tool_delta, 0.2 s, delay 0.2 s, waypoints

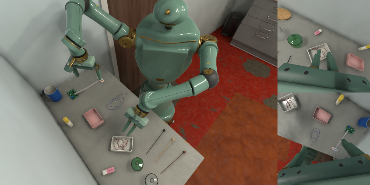R -259 573 508, 0 100 0, -99 0 15, 110. L -60 730 269, -53 70 -48, -76 -14 63, 20. Camera 876, 0 82 57, 100 0 0

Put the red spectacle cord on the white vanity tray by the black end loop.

R501500500500501500500 L506501485501500499500
